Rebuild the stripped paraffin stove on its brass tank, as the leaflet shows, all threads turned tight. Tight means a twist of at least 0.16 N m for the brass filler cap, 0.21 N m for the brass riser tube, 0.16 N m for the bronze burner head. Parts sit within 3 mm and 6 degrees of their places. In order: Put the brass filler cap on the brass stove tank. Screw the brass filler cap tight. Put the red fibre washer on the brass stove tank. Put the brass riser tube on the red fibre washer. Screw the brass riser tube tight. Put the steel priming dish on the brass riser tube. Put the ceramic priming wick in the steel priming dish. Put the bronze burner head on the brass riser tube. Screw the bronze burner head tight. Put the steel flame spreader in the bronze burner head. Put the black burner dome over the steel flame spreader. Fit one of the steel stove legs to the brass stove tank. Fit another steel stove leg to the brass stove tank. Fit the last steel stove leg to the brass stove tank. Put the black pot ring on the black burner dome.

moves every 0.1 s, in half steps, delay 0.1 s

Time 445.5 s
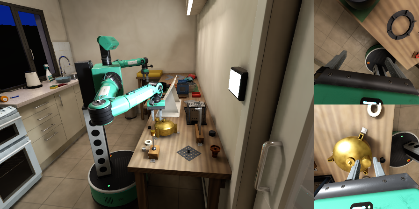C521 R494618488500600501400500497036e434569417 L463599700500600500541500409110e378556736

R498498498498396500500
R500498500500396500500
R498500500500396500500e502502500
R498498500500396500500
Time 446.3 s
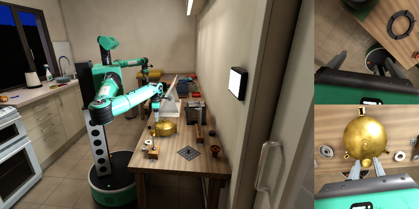C521 R494617488499600501512501401036e435569417 L463599700500600500541500409110e378556736

R498498500500396500500e506498502
R498498500500396500500
R498498500500396500500
R498498500500396500500e502504500
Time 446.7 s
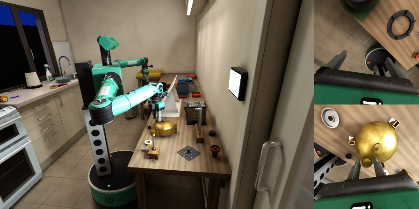C521 R494617488499600501572501430036e435569417 L463599700500600500541500409110e378556736

R498498500500396500500
R498498498500396500500
R498500498500394500500
R498500500502394500500e500502500
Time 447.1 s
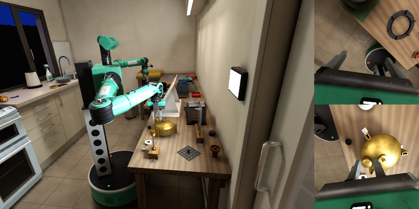C521 R494617488499600500600501501036e435569417 L463599700500600500541500409110e378556736

R498498500502396500500
R498498498500396498500
R498498500500396498500
R498500500500402500500e502502500
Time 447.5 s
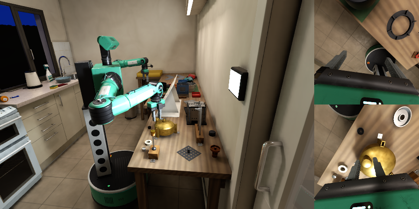C521 R494617488499600500563500578036e435568417 L463599700500600500541500409110e378556736

R500498500500414500500
R500498498500440500500
R498498498500472500500
hold
